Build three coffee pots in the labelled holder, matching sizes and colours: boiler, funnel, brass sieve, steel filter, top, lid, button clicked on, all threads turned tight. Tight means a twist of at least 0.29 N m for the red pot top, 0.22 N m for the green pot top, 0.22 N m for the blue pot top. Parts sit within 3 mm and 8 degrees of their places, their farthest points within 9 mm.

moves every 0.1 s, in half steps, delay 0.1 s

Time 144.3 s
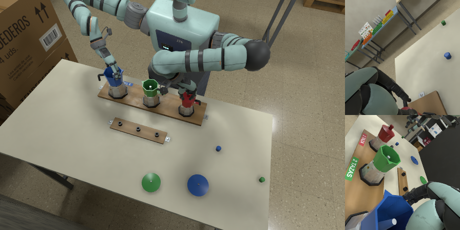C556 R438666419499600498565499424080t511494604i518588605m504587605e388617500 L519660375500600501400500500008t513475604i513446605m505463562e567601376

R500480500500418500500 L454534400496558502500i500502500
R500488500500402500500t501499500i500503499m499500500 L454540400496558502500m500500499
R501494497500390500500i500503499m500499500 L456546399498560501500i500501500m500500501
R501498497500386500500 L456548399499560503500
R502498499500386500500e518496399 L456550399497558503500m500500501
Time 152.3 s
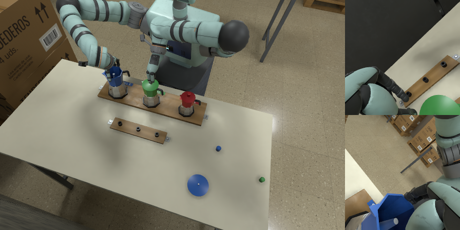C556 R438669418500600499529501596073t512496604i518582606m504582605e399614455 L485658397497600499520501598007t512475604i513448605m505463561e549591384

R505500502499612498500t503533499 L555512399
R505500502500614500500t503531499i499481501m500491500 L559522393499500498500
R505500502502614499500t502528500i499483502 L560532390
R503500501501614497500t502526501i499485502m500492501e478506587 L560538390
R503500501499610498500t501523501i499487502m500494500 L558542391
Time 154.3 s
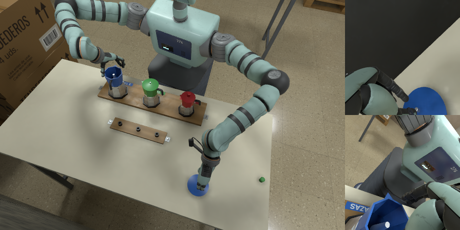C556 R438664418500600500566500575081t512490603i518587605m504589605e391620466 L533694303499600500520500598006t512474605i513447605m505463562e593626372

R499498503501390502500e553446445
R499498503499390503500
R499496503499390503500
R498496501501390502500t500502501i500501500m500498500
R498496501500390500500
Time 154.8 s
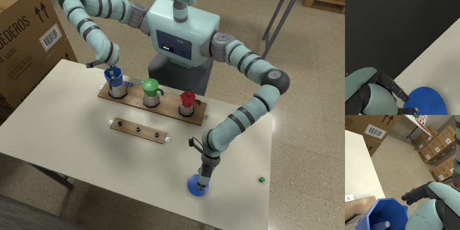C556 R438664418500600500468500595081t512490603i518587605m504589605e404606453 L533694303499600500520500598006t512474605i513447605m505463562e593625372

R498498501500394500500
R498498501500414500500 L499496503499500498500
R499496503500438500500i500499500
R499496503500468500500
R499498503500490500500
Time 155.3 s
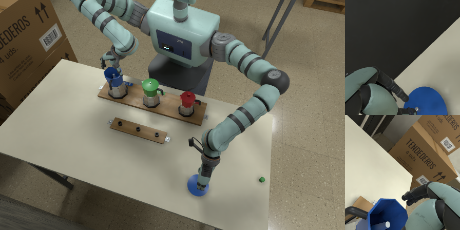C556 R438664418500600500410499544081t513492604i518587605m504587605e411596456 L533694303500600500520500598006t512474605i513447605m505463562e593625372

hold
R501498502
hold
hold
R497498503
L498494505
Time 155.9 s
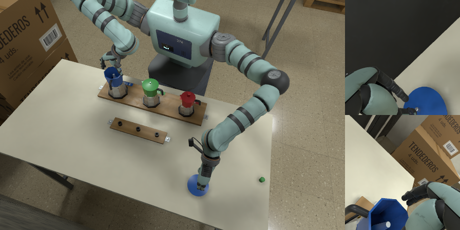C556 R438664418500600501409499542081t513492604i518586605m504587605e411595456 L533694303500600500520500598006t512474605i513447605m505463562e593625372

hold
hold
hold
R500504504498504501500t500498500i500502500m500502500
R498512505498506501500
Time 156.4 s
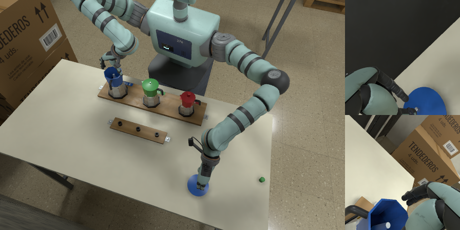C556 R437664418500600500410499543081t513492604i518586605m504587605e411595456 L533694304500600500520500598006t512474605i513447605m505463562e593625372

R497518503
R499520503499502498500t500503501i500495501m500497500
R502514504t500509501i500489501m500491500
R500506504t500510502i500487501m500488500
Rt500498500i500494500m500488500
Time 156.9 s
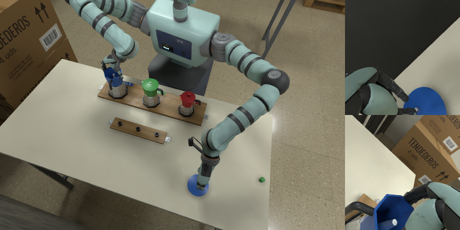C556 R437669418500600500411500545078t513492604i518582605m504583605e409599454 L533694303500600500520500598006t512474605i513447605m505463562e593625372

R499500503500502500500t500510502m499500500 L499496503
R499500503500514500500t500528502i499487501m500497500
R499500503500534500500t502546499i499478501m500492500
R500500504500562500500t503548497i499473500m500487500
R500500504500586500500t504546495i499470498m500485499
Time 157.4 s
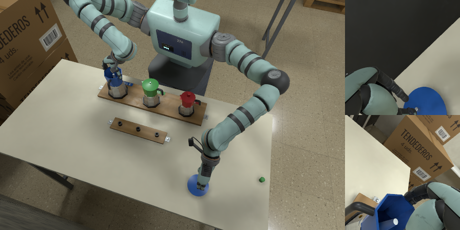C556 R437669418500600499421501561073t512496604i518581605m504582605e409600453 L533694303500600500520500598006t512474605i513447605m505463562e593625372

R498500505500596500500m500484499
R499500507500594500500
R500500506502574499500t506545495
R500500506502548499500
R500498506500526500500t512545495
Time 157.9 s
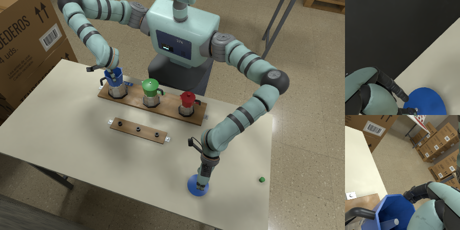C556 R437669418500600500484500599072t504497603i521579605m506582605e403610452 L533694303500600500520500598006t512474605i513447605m505463562e593625372

Rt518545496m496482499
Rt521545496
Rt523545495i494471498
R502498506500506500500t518535500i496478500m498486500
R502500506500502500500t505512502i498493501m499495500 L502504504
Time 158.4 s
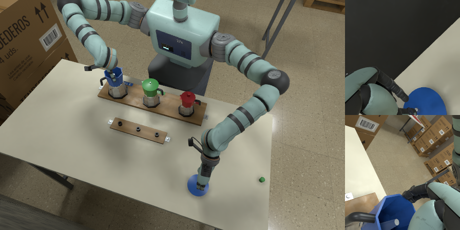C556 R437669418500600500488500599072t503496603i522579605m507582605e402611452 L533694303500600500520500598006t512474605i513447605m505463562e593625372

R502498506500498500500t498500500i500501500m500501500 L503514503
R500498504499496498500t498499500 L503520503
R500494504499498498500t498500500i500502500m500502500 L502522504
R500476504t499500500i500502500m500503500 L501514502500500500500
R497458503500504500500t501497499i499507499m500506500 L501506502t500497500i500501501
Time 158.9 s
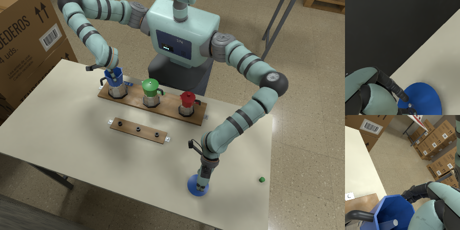C556 R437669419500600500484500599078t502493603i523581605m507584605e402610453 L533699303500600500520500598006t512474605i513447605m505463562e593627371

R483450507500514500500t506496500i497507499m498505500 Lt500495500i500503501
R464450513500526500500t508499501i496503500m497501500 L499498503t500495500i500504500
R438462517500542500500t508501502 L499500503t500495500i501507500
R416476522500558500500 Lt500494500i501507500
R398488526500572500500t503501501i499500500m499499500 Li501507499
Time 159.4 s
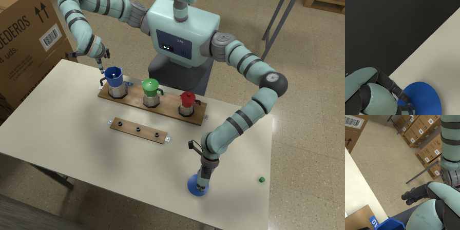C556 R427657421500600500510500599081t510491603i519587605m504588605e400605461 L534699303500600500520500598001t512470605i513450606m505463562e592628371

R389494529501582502500i499500500 Lt501497499i501505498
R385500531501584502500 Lm500500499
R389504529501580502500t501500500
R402506526501570502500 L501500502i500502499
R421508523501558502500 L502494504
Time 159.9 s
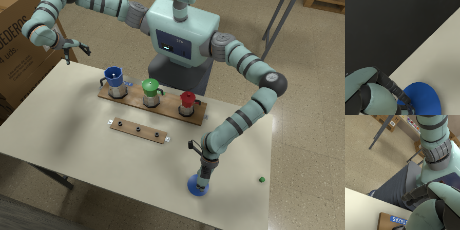C556 R397657429501600500576499565081t512492604i518587605m504587605e390612481 L533699303500600500520500598000t512469605i513453606m505463562e592628371

R446506516499540503500 L500480504
R469504509499524503500 L495462509
R487500505 L486452523500504500500t500498499
R500498504500502500500 L471450540500508500500
L453450559500512500500
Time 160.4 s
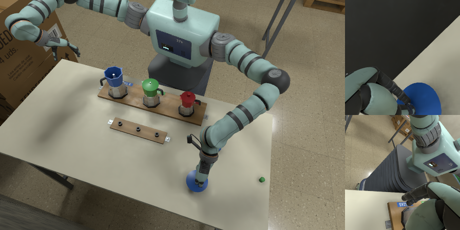C556 R386659432500600500591500542081t513492604i518587605m504587605e388616488 L531692307500600500522500598000t513469605i513453605m505463561e594625372

L439452576500514500500e489470505
L430454586500516500500e481470501
R501498502 L426454592502518499500e476472499
L424454593503518501500e468474496
L425456595503518501500e461474495
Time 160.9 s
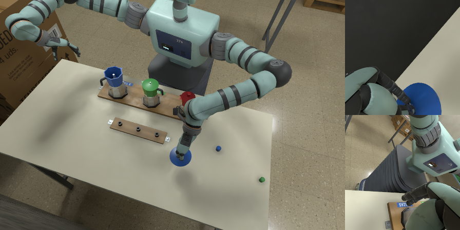C556 R386659432500600500591500542081t513492604i518587605m504587605e388616488 L513679328500600500536500593000t513469604i513453605m505463561e591617374

L425456595500520500500
L423458595500520500500
L423458595503518501500
L425460595503518501500
L424462593500518500500
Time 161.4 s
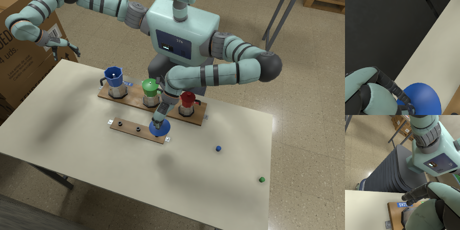C556 R386659432500600500591500542081t513492604i518587605m504587605e388616488 L491668354500600500551500586000t513469604i513453605m505463561e579609373

L426464592500518500500
L427466594501518502500
L427468594501520502500
L427472594503520501500
L426476592501518502500
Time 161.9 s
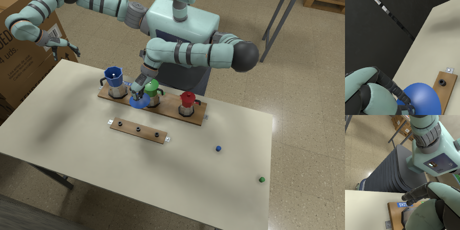C556 R386659432500600500591500542081t513492604i518587605m504587605e388616488 L470659380500600500566500575000t513469604i513453605m505463561e559601375

L426484592501518502500
L428488591501518502500
L428492591501518502500
L429498589501518502500
L439504578501516502500
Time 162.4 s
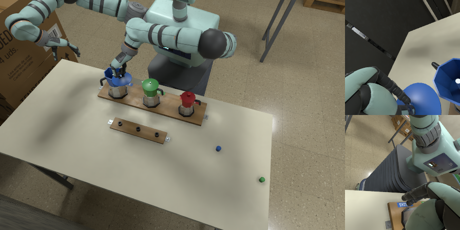C556 R386659432500600500591500542081t513492604i518587605m504587605e388616488 L449657405500600500578500563000t513469604i513453605m505463561e534598383

L451506564501514502500
L467506544501510502500
L482506525
L494502511501502502500
hold
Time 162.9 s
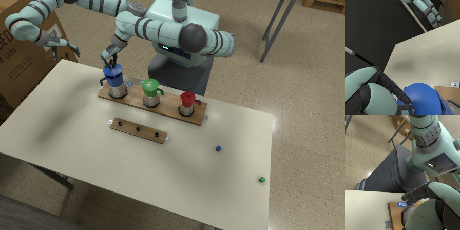C556 R386659432500600500591500542081t513492604i518587605m504587605e388616488 L438659418500600500583500556000t513469604i513453605m505463561e520600391

hold
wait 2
L504498498
R506496500 L506498498
L506498500
hold
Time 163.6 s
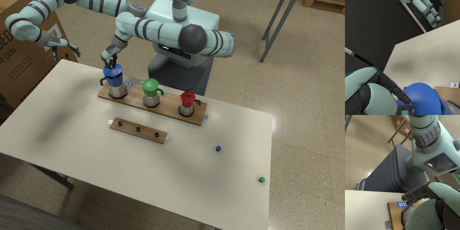C556 R386659432500600500591500542081t513492604i518587605m504587605e388616488 L438659418500600500583500556000t513469604i513453605m505463561e520600391

hold
L502500499503500503500
L503502497509500507500
L503506497509500507500
L504508498506500504500
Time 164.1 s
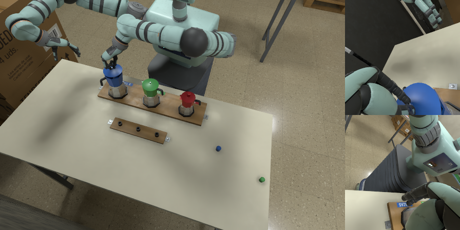C556 R386659432500600500591500542081t513492604i518587605m504587605e388616488 L438660418497600505583500556000t513469604i513453605m505463561e521601389

L503510501
L502510504
L502506504t500499500i500501500
L503502501t500501500i500499500
Lt500502500i500498500
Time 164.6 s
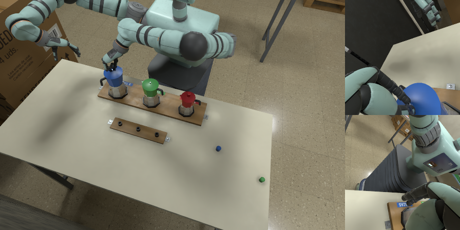C556 R386659432500600500591500542081t513492604i518587605m504587605e388616488 L438663418496600506583500556000t513469605i513453606m505463561e521604387

Lt500502500i500498500
L504488500t500503500i499497500
L503478501t500503500i499496500
L503470501495500498500t500503500
L503468503491500495500m500500501
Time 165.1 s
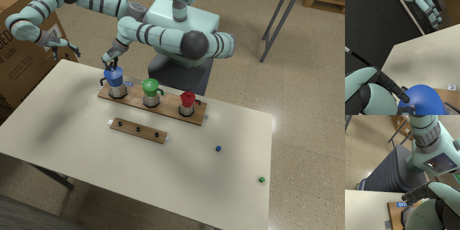C556 R386659431500600500591500542081t513492604i518587605m504587605e388616488 L438661417496600506583500556004t512473605i513449605m505463561e522603388

L502470504491500495500i500499500
L502474504494500496500
hold
hold
L504496500
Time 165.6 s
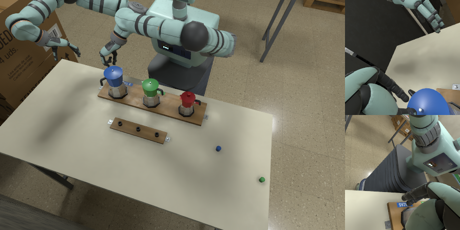C556 R386659432500600500591500542081t513492604i518587605m504587605e388616488 L438655418500600500583500556006t512474605i513448605m506463562e521598392

hold
L503496501
hold
B499501504
B497505516
B495510533
